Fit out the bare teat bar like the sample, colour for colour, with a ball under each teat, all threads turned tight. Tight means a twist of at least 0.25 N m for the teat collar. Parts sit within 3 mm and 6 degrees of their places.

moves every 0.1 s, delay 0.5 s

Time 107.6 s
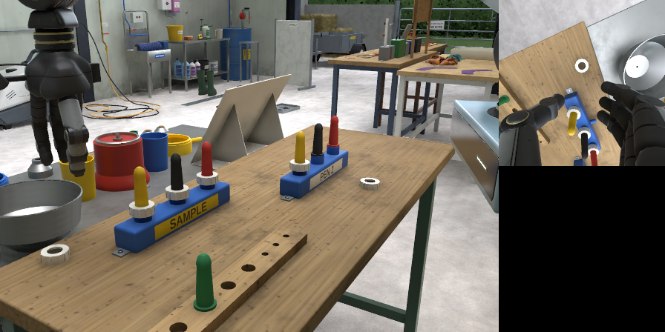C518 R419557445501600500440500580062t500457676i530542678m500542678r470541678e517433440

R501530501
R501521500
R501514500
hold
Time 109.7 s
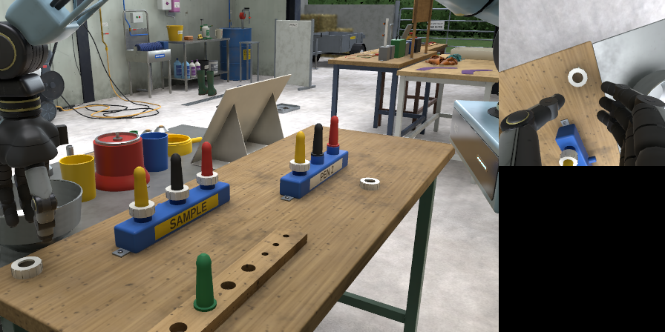C518 R409582433500600500438500579062t500456676i530542678m500542678r470541678e505452435

R500506500
hold
hold
Rt500504500i500497500m500496500r500496500
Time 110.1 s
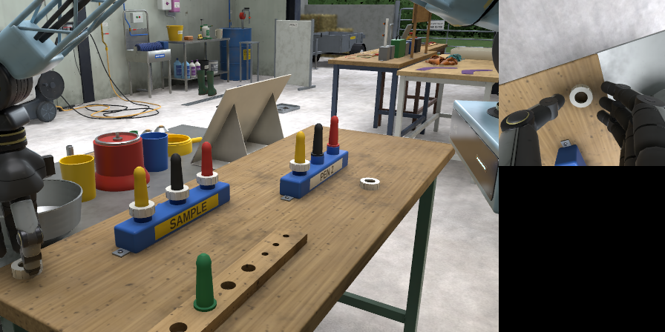C518 R406593429500600500438500579062t500456676i530542678m500542678r470541678e501460433

Rt500507500i500493500m500493500r500493500
Rt500510500i500490500m500490500r500490500
Rt500511500i500488500m500488500r500489500
Rt500504500i500499500m500498500r500498500
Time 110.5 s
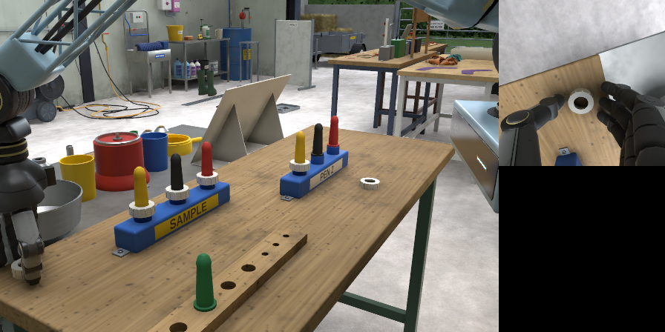C518 R406595429500600500438500579062t500457676i530542678m500542678r470541678e501461433

Rt500508498i500497499m500496499r500496499
Rt500512497i500496499m500494499r500495499
hold
R500498500i500495499m500491498r500495499
R500494500t500509497i500496499m500489497r500496499
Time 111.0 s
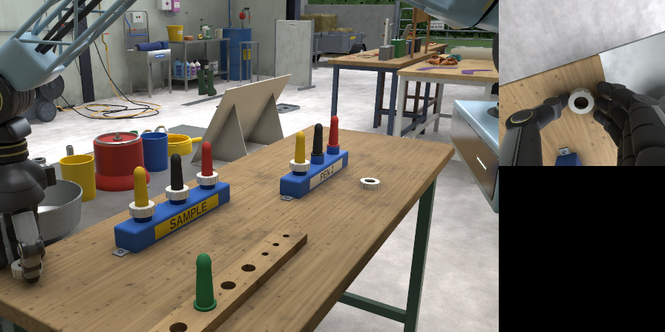C518 R406595429500600500438500579043t500466676i530531678m500532678r470531678e501461433

R500486500t500509498m500488497
R501477500t500508498i500498500
R500468500t500507498
R500461501m500490498
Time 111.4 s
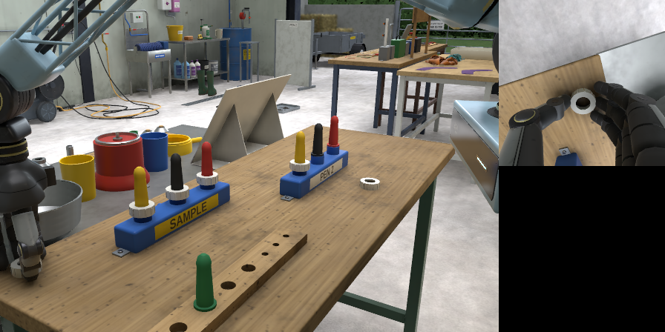C518 R406595429500600500438500579040t500470675i530528677m500534679r470527677e501461433

R499453500t500506499i500501500r500501500
R500447500t500505499m500491498
R501447501
R503452503t500505499m500489498r500501501
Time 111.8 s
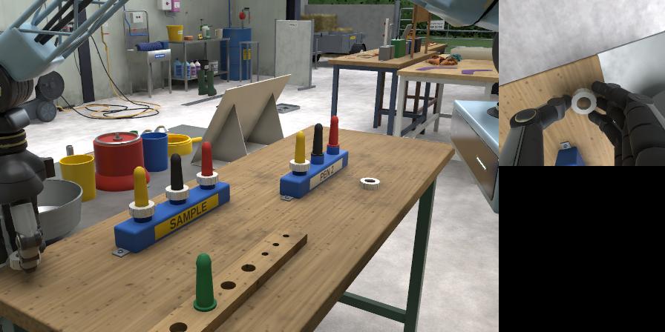C518 R406589429500600500438500579040t500471675i530525677m500534679r470524676e503456433

R511462509500499499500
R522473518500496499500
R533483528500490499500
R541490535500483500500m500491498
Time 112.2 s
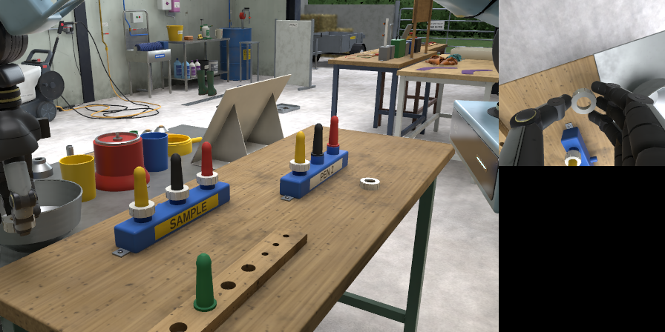C518 R406569429499600500438500579041t500470675i530525677m500534679r470524677e509445433

R544495537500475500500t500505499i500501501e528467531
R545497538500468499500
R545497538500464499500
R545498537500462499500t500504499m500492498
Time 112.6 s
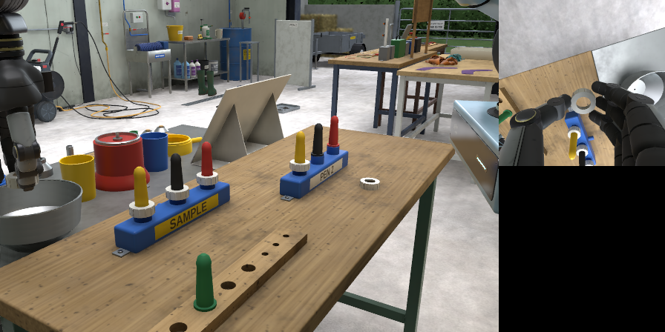C518 R412555434500600500435500576040t500470676i530525677m500534679r470525677e517434437

R546497537500461499500
R545497538500461499500
R545498538499462499500r500501500
R545498537499462499500
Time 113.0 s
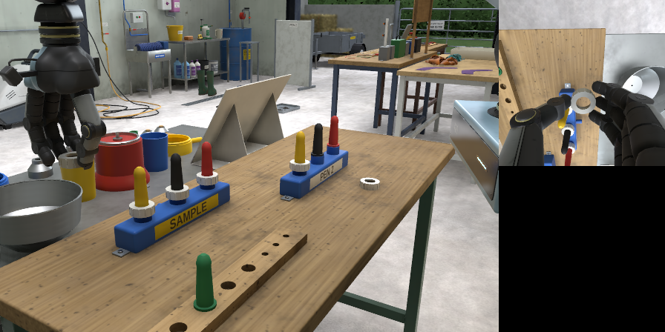C518 R429553450500600500412499547041t500470676i530526677m500534679r470525677e529421450

R545498538500462499500
R544497538500461500500
R545497537500461499500
R545497537500462499500
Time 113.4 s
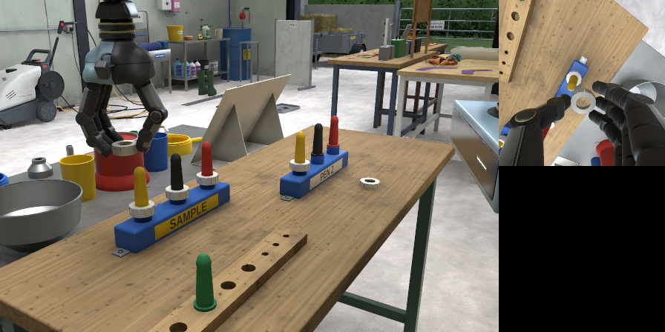C518 R447552466499600500400499493041t500469676i530526678m500533679r470525677e541412463

R544498537500462499500m500491498r500499500
R544498537500463500500
R543498536500464500500
R542498535500464500500
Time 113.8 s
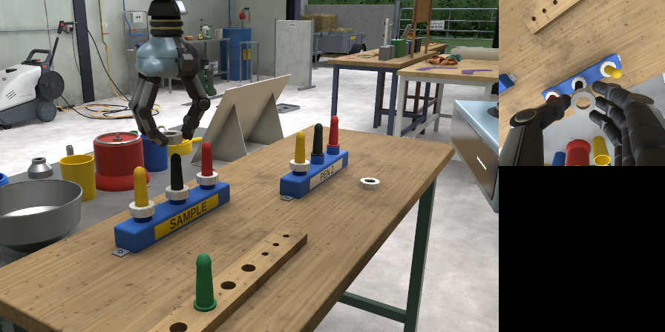C518 R465551481499600500418499443041t500469676i530526678m500533678r470526678e554406475

R540498534500465499500
R539498533500466499500
R539498532500466500500
R539498533500466500500
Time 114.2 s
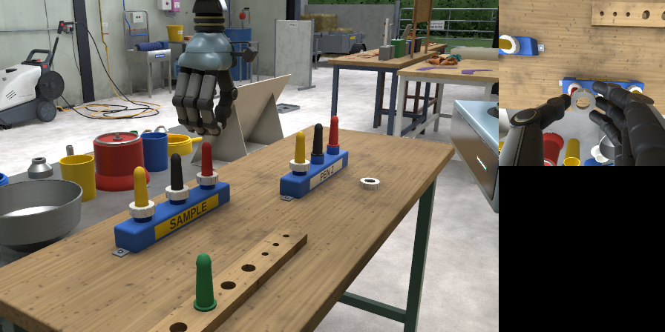C518 R483551497499600500459500409041t500469676i530526678m500533678r470525677e568402483

R540498533501467500500
R539498533501467500500
R539498532500467499500
R539498533500469499500
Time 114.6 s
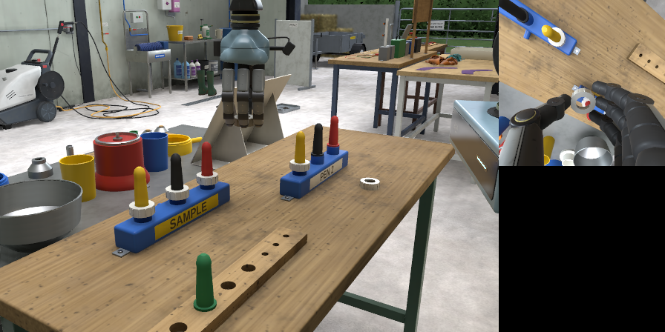C518 R499550511500600500507500400041t500469676i530526678m500533678r470525677e581400490

R540499535500472500500
R539500532500477500500
R533502526500485500500
R525505521501492499500e520505513
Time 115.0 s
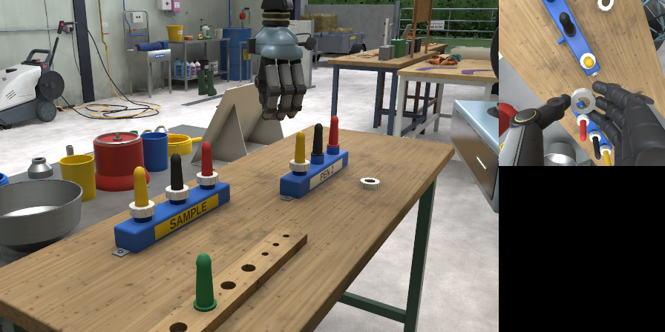C518 R515549525499600500552500414041t500469676i530526678m500533678r470525677e593399494

R519508517501495499500e522509519
R517512514e521511523
R513514510500499500500e516511521
R507514505e510509517
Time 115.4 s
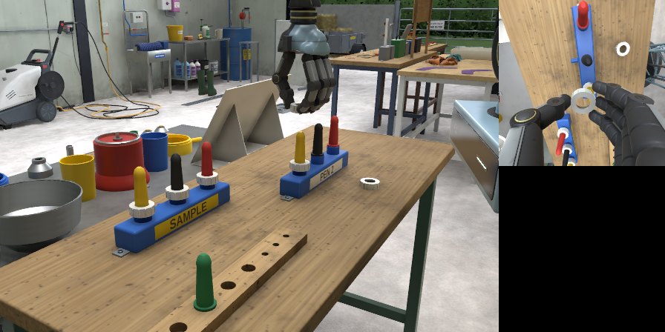C518 R531549539500600500579500439041t500469676i530526678m500533678r470525677e604399499

R502510502e505507511
R500505500e501503505
Re500500501
hold
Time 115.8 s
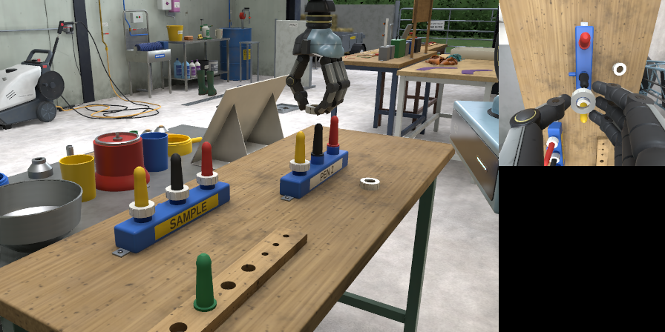C518 R539553546500600500583500444041t500469676i530526678m500533678r470525677e612403507

hold
hold
R500509501e503507510
R501518502e506514521
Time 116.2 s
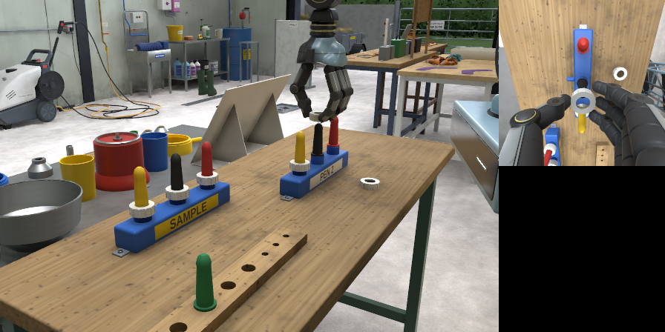C518 R540556547500600500583500444041t500469676i530526678m500533678r470525677e613405510

R501527502e508521530
R500529501e504521528
R500530499500500501500e496518523
R500529500
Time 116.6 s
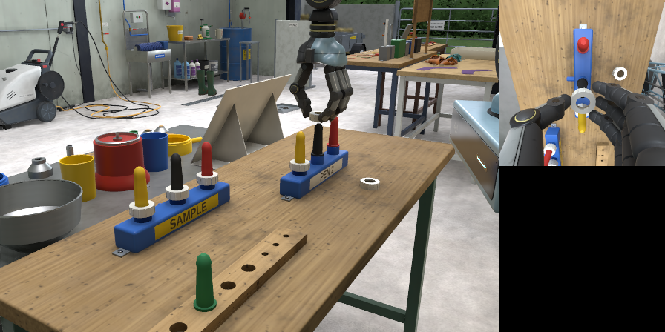C518 R540557547500600501583500444041t500469676i530526678m500533678r470525677e613406512

R500525500
R500520499
R500513499
R500508499
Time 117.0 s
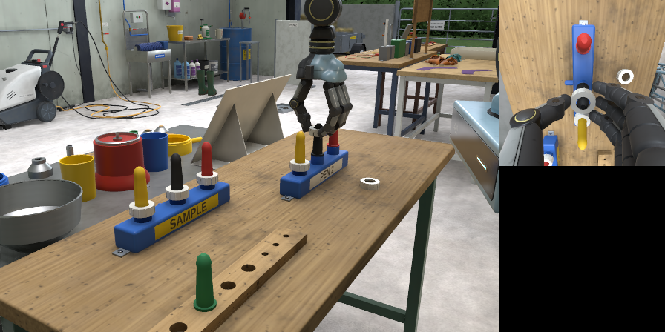C518 R540569547500600500583500444041t500469676i530526678m500533678r470525677e614414523

R500506500
R500504500500501500500
R500502500500509500500
R500500500500519500500t500504499m500492498r500501500
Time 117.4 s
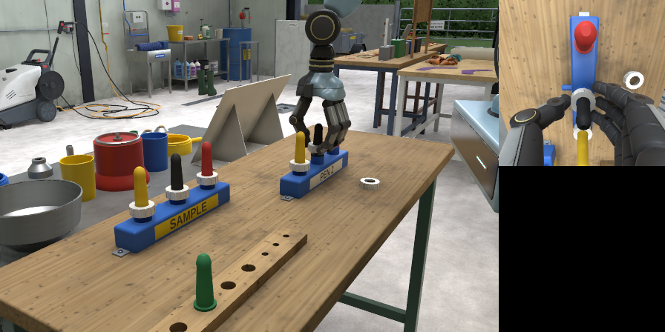C518 R540578547500600500583500444041t500469676i530526678m500533678r470525677e610418528

R500501500500534500500
R500501500500546500500
R501500500500553499500t500505499m500491498
R501500500500554499500r500499500
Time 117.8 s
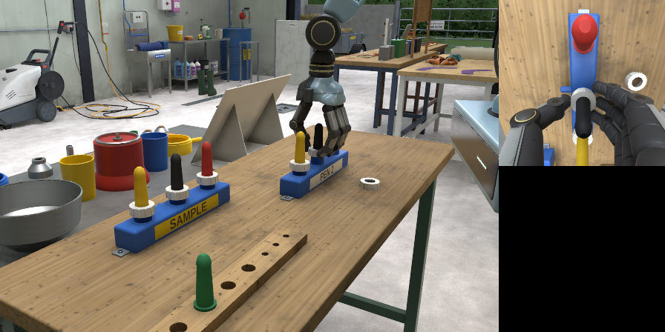C518 R540579548500600500580500441041t500469676i530526678m500533678r470525677e609419528

R501501500500554500500t500506499i500499500
R501501499500555500500
R501500499500556500500
R500500499500558499500m500492499
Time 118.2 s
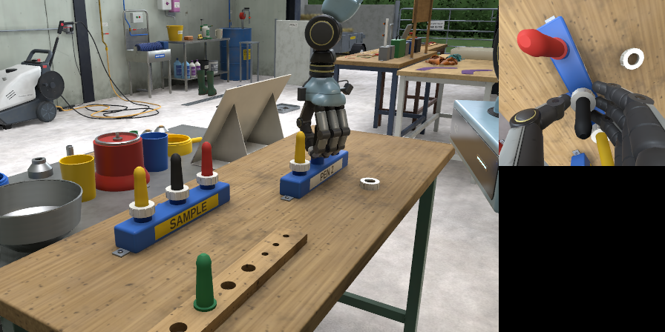C518 R540579548500600500534500406041t500469676i530526678m500533678r470526678e601415523

R500501498500559499500
R500501498500559500500t500505499i500501500m500493499
R500501498500559500500r500501500
R500501498500559500500t500504499
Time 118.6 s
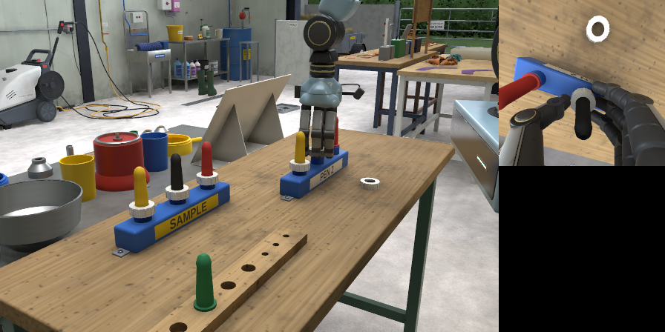C518 R541579547500600500458500409041t500469676i530526678m500533678r470525677e592411516

R499501498500559499500i500501500
R500501498500559499500
R499501498500561500500t500505499m500492499
R499501498500562500500
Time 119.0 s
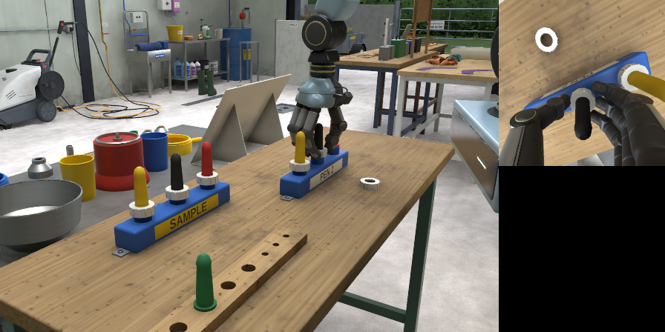C518 R541579547500600500404500471041t500469676i530526678m500533678r470525677e583409509

R499501498500562500500
R498501498500560499500m500493499e479502486
R498501499499559499500
R499501499499559500500t500504499
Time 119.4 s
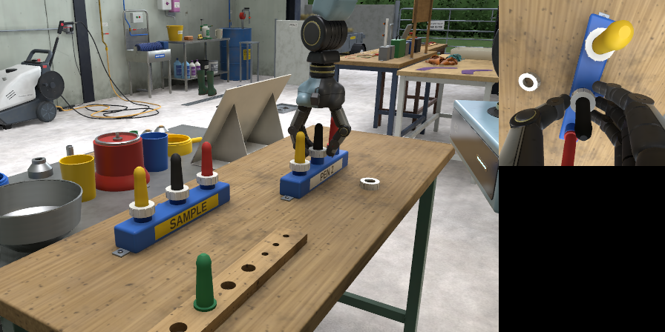C518 R540579546500600500415500552041t500468676i530527678m500533678r470526678e573409502

R498501499500559500500t500503499
R499501499500559499500
R499501500500559499500
R499501500500558500500
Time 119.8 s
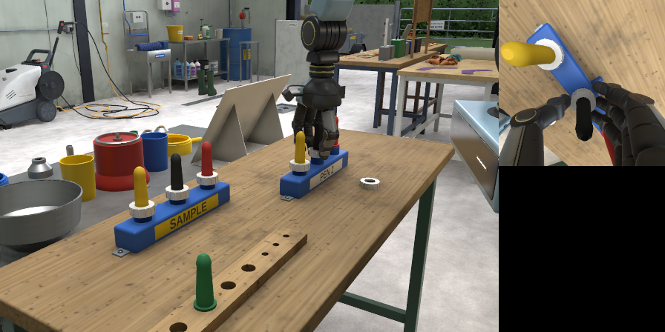C518 R540579546500600500484500599041t500469676i530527678m500533679r470526678e565409497

R499501500500557500500
R500501500500556500500
R500501500500555499500m500492498
R500501500500554500500
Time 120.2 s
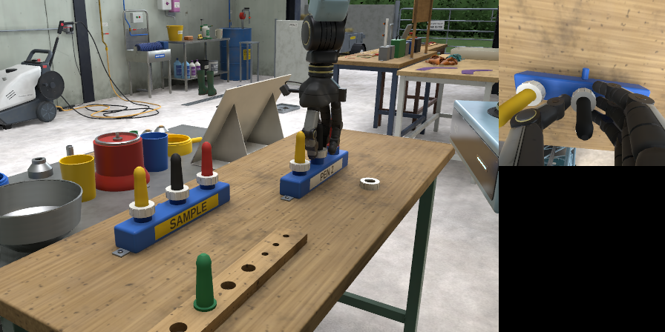C518 R539579547500600500563500577041t500469676i530527678m500534679r470526678e555411490

R500501500500553500500m500491498
R501501500500554500500t500504499m500492498
R501501500500553499500m500491498
R501501500500552500500t500505499i500499500
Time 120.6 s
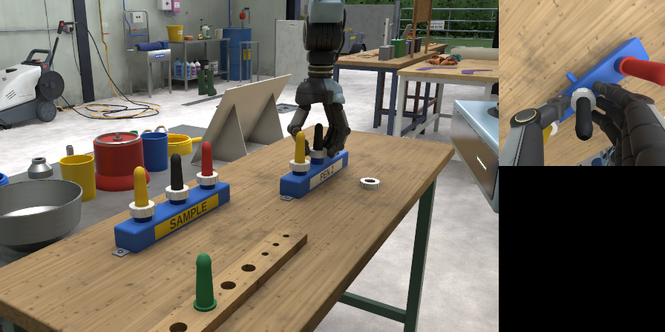C518 R539579547500600500600500508041t500469676i530527678m500534679r470526678e546415483

R501501500500548500500e474518483
R501501500500541500500
R500500499500529499500
R500500500500514500500
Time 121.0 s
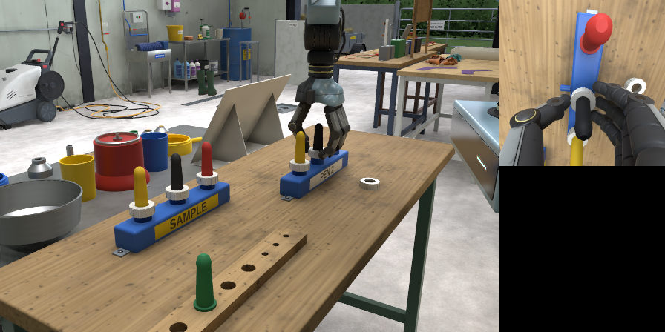C518 R539580547500600500578500437041t500469676i530527678m500533678r470526678e536420476

R500501500500504500500
hold
R500500500t500505499m500493499
Rt500503499m500496499
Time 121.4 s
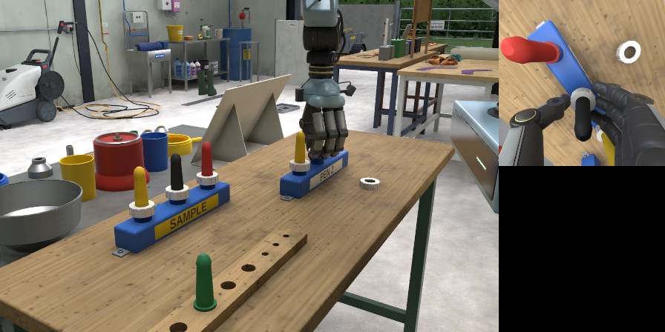C518 R539580547500600500531500405041t500469676i530526678m500533678r470526678e527426470

R500500499500499500500t500501500m500499500
R501500499500498500500t500499500i500501500m500501500r500501500
R501500498500498500500
R501501499500495500500t500499500i500502500m500501500r500502500
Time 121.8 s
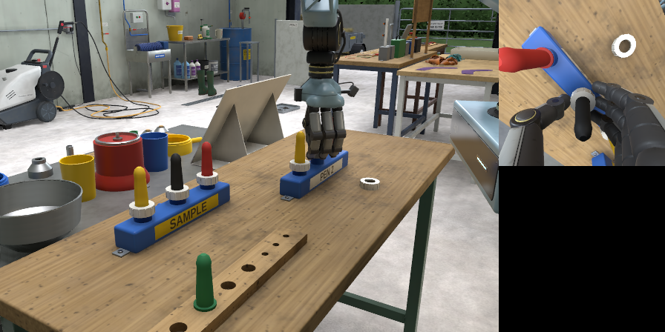C518 R540580547500600500527500404041t500469676i530526678m500533678r470526678e527426470

R500501499500490500500t500499500i500502500m500502500r500502500
R500501499500479500500t500496500i500505500m500505500r500505500
R500501499500465500500t500492499i500509500m500506500r500509500
R500501500500455500500m500504500
R500501500499450500500t500496499m500501499
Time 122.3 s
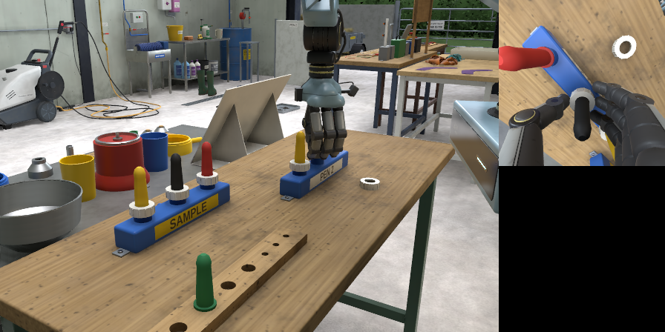C518 R540580547500600500531500405044t500466677i530527678m500534678r470527678e528426470

R500501500499449500500t500500499m500499500
R500501500500448500500t500501500m500498500
R500501500500447501500
R500501500500446501500
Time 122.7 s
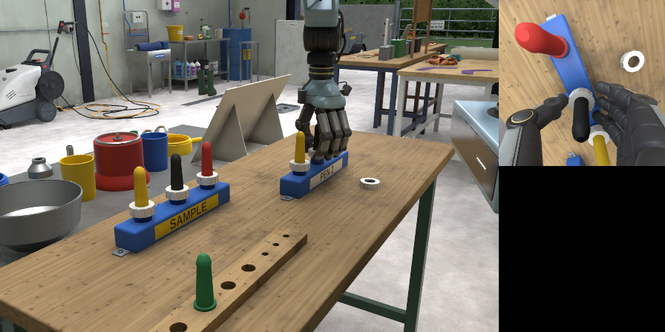C518 R540580547500600500569500427055t500460676i530535678m500539678r470535678e533422474

R501501500500446500500t500501500
R500501500500446500500
R500501499499446500500
R500501500499445500500
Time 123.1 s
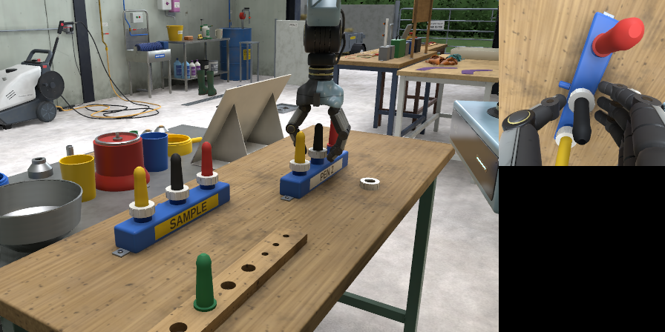C518 R540581547500600500600500493054t500460676i530537678m500538678r470536678e542417482

R500500500499444500500
R500499500500442501500
R500500500500441501500
R500500500500439500500
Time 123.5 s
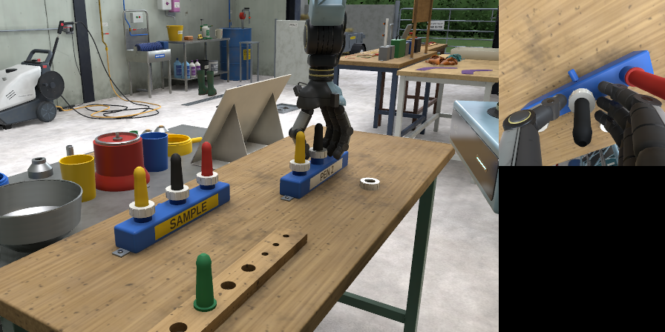C518 R540582547500600500576500564053t500460676i530537678m500537678r470537678e551413489

R499500500499438500500
R500499500499438500500
R501499500499439500500
R500500499500439501500
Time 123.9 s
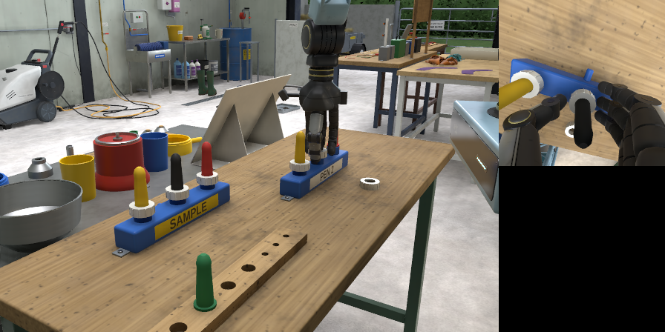C518 R540582547500600500505500600053t500461676i530537678m500537678r470537678e561411496

R500500499500439501500
R501500500500438500500
R500500501500438500500
R499500500500438500500
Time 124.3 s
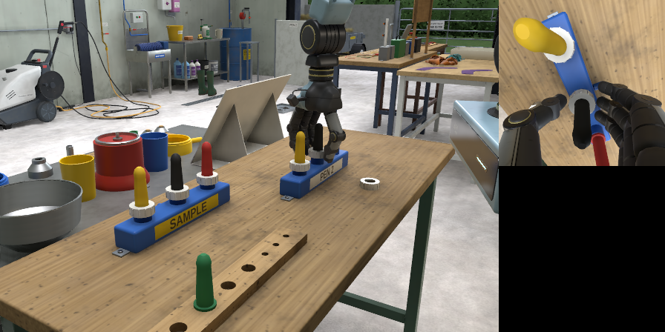C518 R540581547500600500426500567053t500461676i530537678m500537678r470537678e570410502

R500500500499440500500
R500500499499441500500
R500500500500441501500
R500500500500441501500
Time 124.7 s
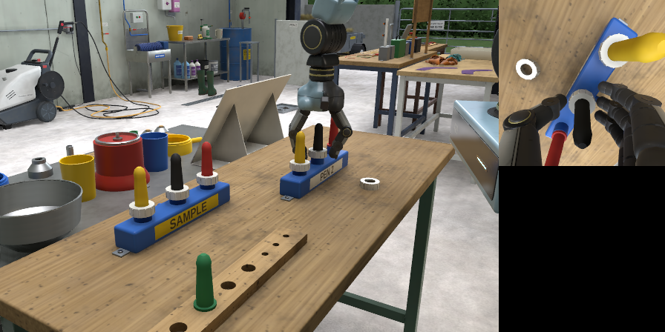C518 R540582547500600500401500486053t500461676i530537678m500537678r470537678e579410509

R501500500500442500500
R500500500500443500500
R500500500500444501500
R500500499500445501500
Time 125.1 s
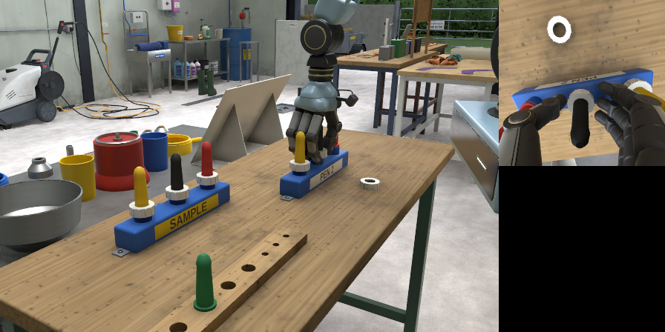C518 R540582547500600500446500416053t500461676i530537678m500537678r470537678e589412516

R500500500500447500500
R499500500500454500500
R500500500500464500500
R501500500500479501500
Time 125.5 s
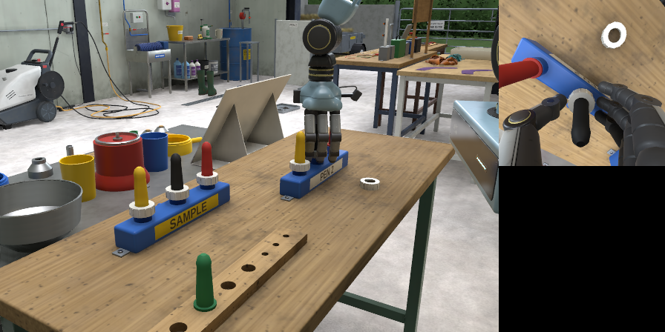C518 R540582547500600500524500403053t500461676i530537678m500537678r470537678e598415523

R500500499500492501500
hold
hold
R500500501t500501500i500499500m500498500r500499500
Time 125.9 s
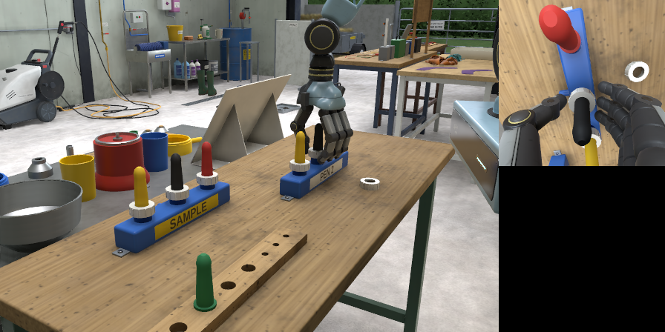C518 R540582547500600500579500438053t500461676i530537678m500537678r470537678e607419528

R501499502t500504500i500496500m500495500r500496500
R500499502500501500500t500508500m500495500
Rt500505500i500496500m500495500r500496500
R499500500500501500500t500505500i500496500m500499500r500496500
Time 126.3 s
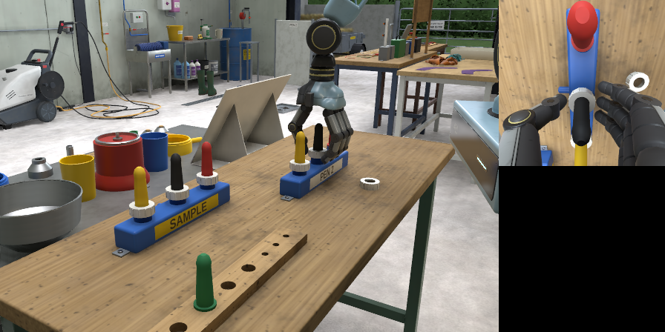C518 R540582547500600500583500444053t500461676i530537678m500537678r470537678e608420529

R499500500500502500500t500504500i500496500r500496500
R500500500500509500500i500496500r500496500
R500501500500519500500t500502499i500501500m500497499r500501500
R500501500500534499500t500505499i500499500m500494499r500499500
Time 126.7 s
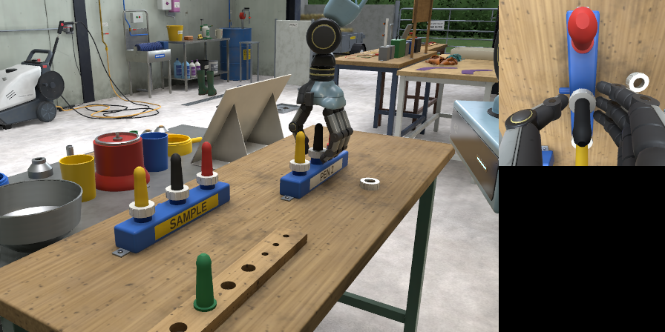C518 R540581547500600500582500443044t500466676i530533678m500533678r470533678e608420529

R501501500500547499500t500510497i500497499m500492498r500497499
R501500500500554500500
R501500500500555500500t500511497i500496499m500491498r500496499
R501500499499556500500
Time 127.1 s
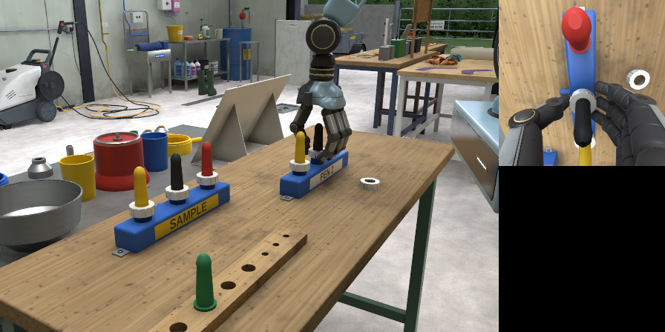C518 R540581547500600500574500433043t500468676i530529678m500534678r470529678e606419528

R501500499500558499500i500498500m500490498r500498500
R501500499500559499500
R500500498500559499500
R501500498500559500500
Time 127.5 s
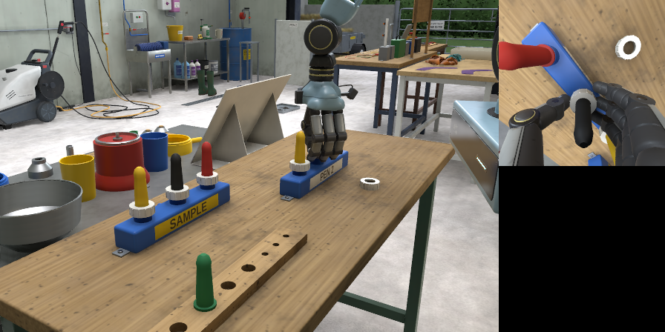C518 R540582548500600500513500401041t500469675i530527677m500533678r470526677e597415522

R500501498500560500500
R500501498500561500500t500509498
R500500498500561499500
R499500498500561499500t500508498m500490498r500501500
